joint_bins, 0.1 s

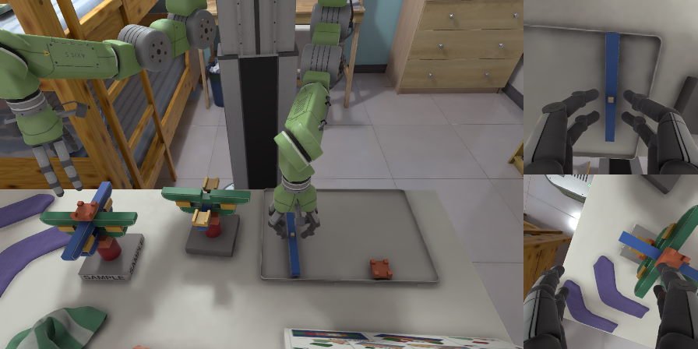R joints 35 -6 85 35 117 152 59, 448 -455 226, 0 1 -100, 92 39 0, 126, tips 18 -74 147, 18 74 147, -18 74 147, -18 -74 147. L joints -19 1 61 31 143 114 -111, 535 44 63, 0 0 -100, -5 -100 0, 33, tips 18 25 147, 18 -25 147, -18 -24 147, -18 25 147. Torso joints 724. Base. Camera 1000 -44 688, -73 3 -69, 6 100 -3

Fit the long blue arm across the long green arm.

128 128 128 128 128 128 128 255 128 128 128 128 128 128 128 128 128 128 128 128 128 129 125 128 130 125 130 68 128 128 128 128 128 128 128 128 128 128 128 128 128 128 128 128
